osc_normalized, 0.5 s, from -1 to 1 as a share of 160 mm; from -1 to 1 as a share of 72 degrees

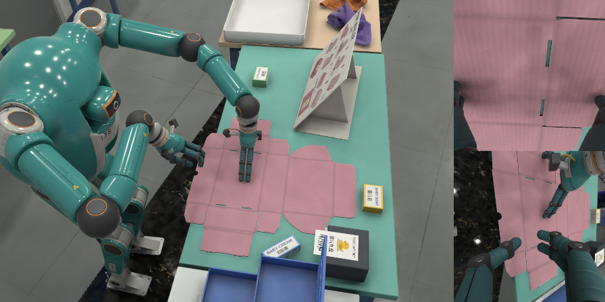R 426 -63 125, 50 20 -84, 86 -2 50, 25, tips 0 -22 145, 12 20 146, -12 20 146. L 569 83 -3, 0 -1 -100, 0 100 -1, 126, tips 0 102 125, 12 -103 128, -12 -103 128. Base. Camera 750 -878 1139, -17 64 -75, 98 19 -6

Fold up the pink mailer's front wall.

[0.000, 0.000, 0.000, 0.000, 0.000, 0.000, 0.59, 0.000, 0.000, 0.000, 0.000, 0.000, 0.000, 0.000, 0.000, 0.000, -0.019, -0.034, -0.006, 0.000, 0.000, 0.000, -1.00, 0.000, -0.007, 0.005, 0.000, 0.000, 0.000, 0.000, 0.000, 0.000, 0.000, 0.000, 0.000]
